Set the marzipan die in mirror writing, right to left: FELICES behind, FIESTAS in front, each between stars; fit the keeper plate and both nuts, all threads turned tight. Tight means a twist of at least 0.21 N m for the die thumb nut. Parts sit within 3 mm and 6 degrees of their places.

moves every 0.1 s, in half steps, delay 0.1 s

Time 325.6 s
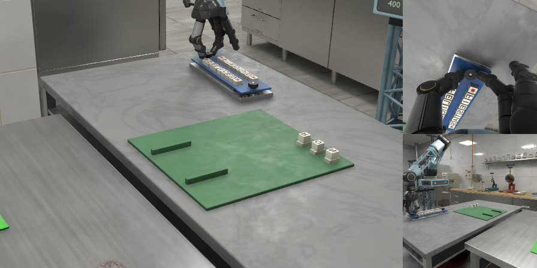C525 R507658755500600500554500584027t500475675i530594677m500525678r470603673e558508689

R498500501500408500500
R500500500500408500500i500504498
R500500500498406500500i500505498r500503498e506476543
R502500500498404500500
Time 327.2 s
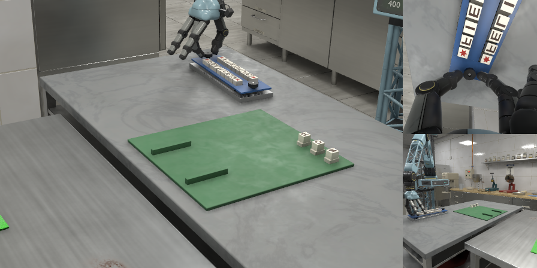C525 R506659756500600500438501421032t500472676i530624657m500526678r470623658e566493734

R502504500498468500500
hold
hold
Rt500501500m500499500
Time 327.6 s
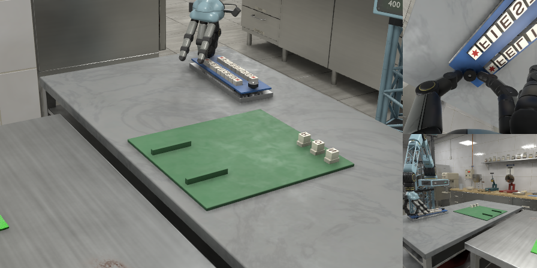C525 R506659756501600500460500408031t500472676i530625657m500526678r470625657e567493736

Rt500505500m500496500
Rm500495500
Rt500505499i500499501m500493498r500498501
Rt500513495i500494505m500481492r500493506
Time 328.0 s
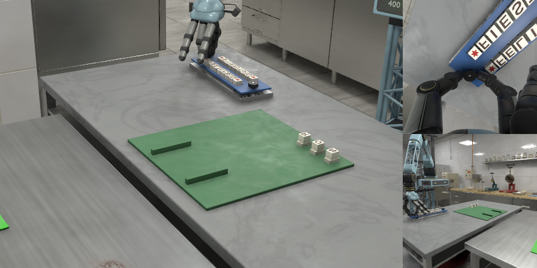C525 R507659756501600500460500409026t500474676i530625657m500524678r470625657e567493736

Rt500520492i500493506m500469486r500493506
Ri500493506m500472488r500492506
R500500500500532500500i500492506r500492506
R500500500500576500500i500492506r500492506
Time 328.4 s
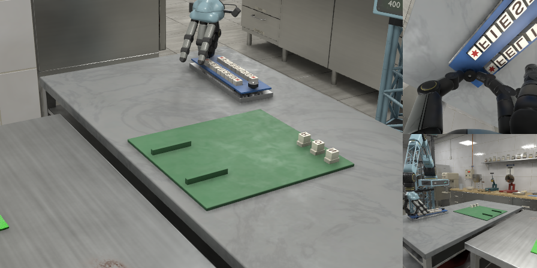C525 R507660756501600500457500410022t500476675i530618663m500522677r470616664e566494735

R499500498500600500500t500517494i500492506r500492505
R499500498500606500500i500492505m500474489r500492505e487508439
R499500498500606500500i500492505r500492505
R499502498500606500500m500475490r500492505
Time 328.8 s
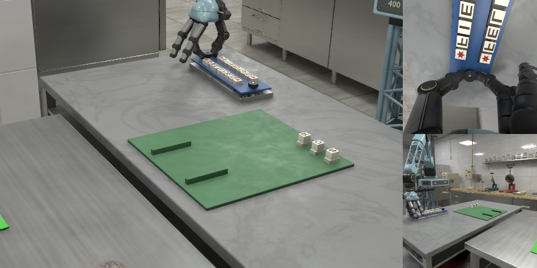C525 R507660756500600499407500462022t500476675i530608670m500521677r470607670e563495723

R500502500500606500500t500517494i500494503r500492504
R500502500500606500500m500476490r500493504
R498502500500606500500t500516494i500496502r500494503
R498502500500604500500i500495502
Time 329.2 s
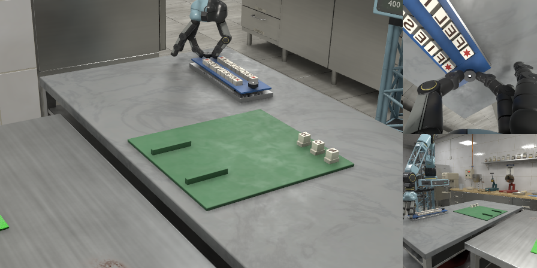C525 R507659756500600499408501540022t500476675i530601674m500522677r470598675e561498712

R499502498502600500500
R500502498502596499500i500496502e491526440
R500502498500596500500
R500502498500594500500
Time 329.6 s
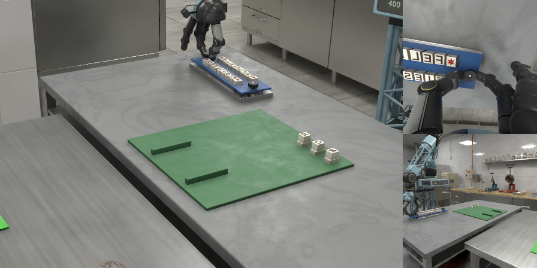C525 R507659756501600500460501592022t500476675i530596676m500522677r470595676e559503701

R500502498500592500500
R500502498502592500500e492530449
R500502498502592499500
R500502498500590498500
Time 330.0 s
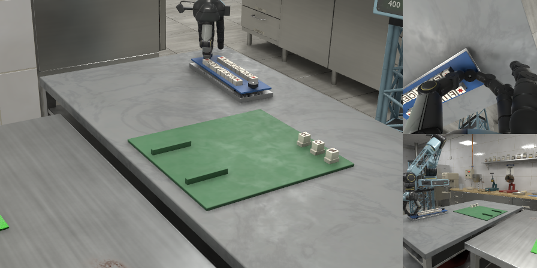C525 R507659756500600500529500596022t500476675i530596676m500522677r470595676e557509690

R500502498500590500500e494540451
R500502498502588500500
R500502498502586499500
R500502498500582498500e496530466
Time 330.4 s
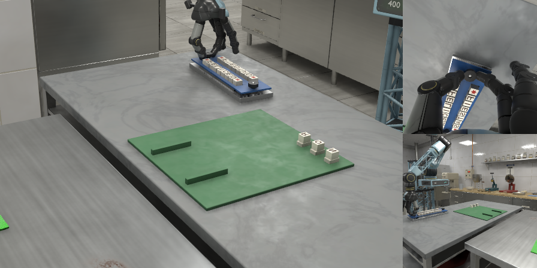C525 R506659755500600500582500557022t500477675i530596676m500522677r470595676e556516682

R500502498500552500500
R502502499500520500500
hold
hold
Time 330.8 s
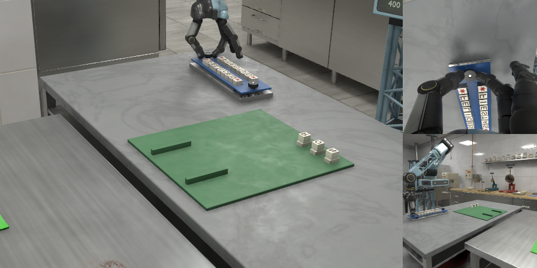C525 R506659755499600499596501527022t500477675i530596676m500522677r470595676e556518679

R500502498500484498500t500513496i500499500m500480493
R502498499500468498500t500505499m500492498
R502494499500442500500t500499500i500501500m500499500e505482514
R502490499500420500500i500501500m500501500
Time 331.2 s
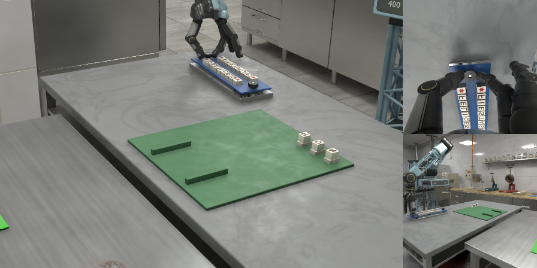C525 R506659755500600500591500542023t500476676i530595676m500523678r470595676e557517681

R500488500500412500500t500499499
R500492502500410500500m500500499
R500498502500410500500t500499500m500500499
R500498502500410500500t500499500m500500499
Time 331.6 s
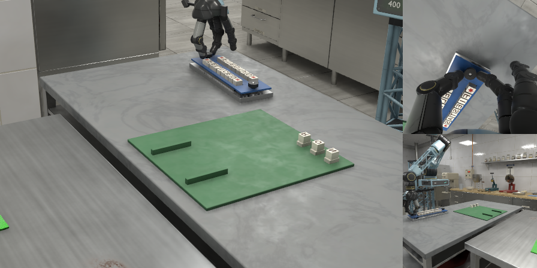C525 R507658755500600500546500589027t500474675i530596676m500525678r470595676e558509688

R500498500500410500500e503476536
R500500500500410500500i500502499r500502499
R498500500500408500500t500499500i500513493r500513493
R500500502498406500500i500515491m500501500r500516491
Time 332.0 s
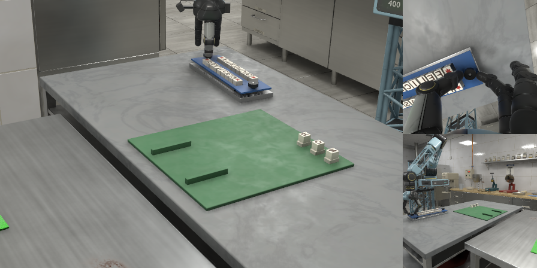C525 R506658755500600500479500598028t500474675i530597676m500525677r470596676e559504697

R500498502498404500500
R500498500500404500500i500510493m500501501r500511493
R500500498500404500500t500499501i500509494r500509494e508480543
R502500500500404500500i500507495r500507495
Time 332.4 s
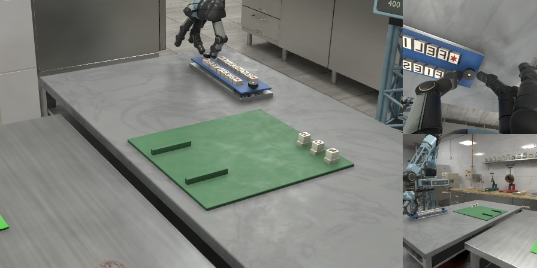C525 R506658756500600500420500559030t500473675i530613666m500526678r470613666e561499707

R500500502500402500500t500499500
R500500500498398500500i500502498r500502498
R500498500498396501500i500504497r500504497e511486554
R502500500498396501500i500505496r500504496
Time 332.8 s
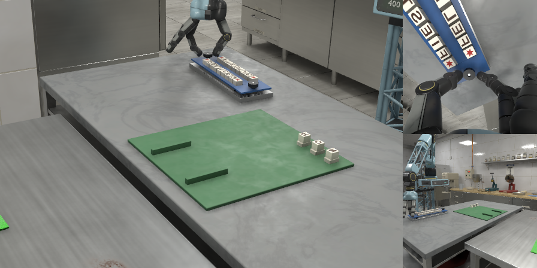C525 R506658756501600500401501487031t500472676i530618662m500526678r470618662e563495719

R500500500500394500500
R500504500500392500500i500502498r500502498
R502510500500394500500i500502498r500503497
R502510500500430502500r500503497
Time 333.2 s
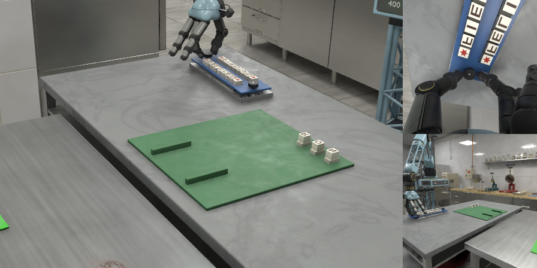C525 R506659756501600500441500419031t500472675i530623659m500526678r470619662e565494731

R500504500500472502500r500503497
R500500498500496500500i500501499r500506494
hold
Rm500499500
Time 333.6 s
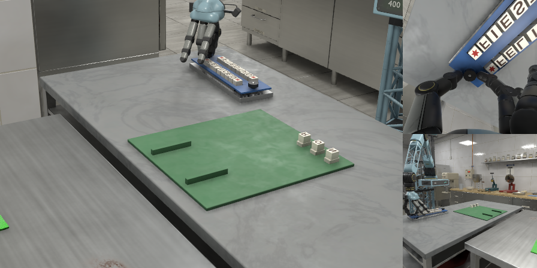C525 R506659756500600500460500408031t500472675i530624657m500526678r470618663e566494733

Rt500503501m500496500
Rt500504501m500495500
hold
Rt500502499m500495498
Rt500511496i500495504m500482493r500503498
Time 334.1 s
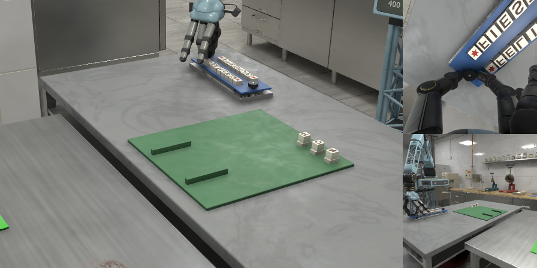C525 R506659756500600500460500409027t500474676i530624657m500523679r470619662e566494733

R500502498500504500500t500518492i500493506m500471487r500499501
R500502500500538500500i500492506m500473488r500495504
R500500500498580500500t500518493i500492506m500473488r500491507
R500500500500604500500i500492506r500491506
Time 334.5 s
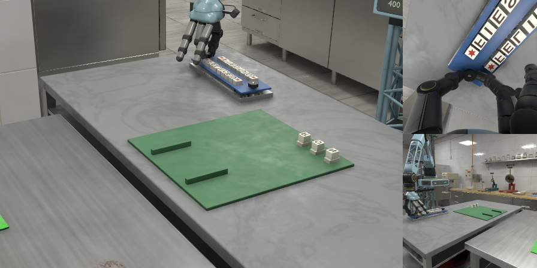C525 R506660756500600500435500424022t500475675i530616663m500521677r470615665e565494729

R500500500500610500500t500518493i500492505m500472488r500494505
R500500498500608500500i500492505r500496503e487514439
R500500498500606500500i500492505r500493504
R500502498500604500500i500492504r500495503
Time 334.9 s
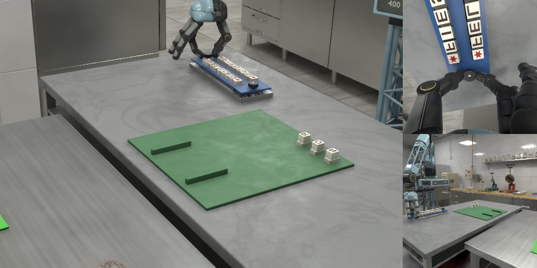C525 R506660756500600500400500496022t500476675i530607669m500521677r470608670e562497716

R500502498500604500500i500492504r500498501
R500502498500602498500i500493504r500497501
R500502498500600498500
R500502498500598500500i500496503r500496502
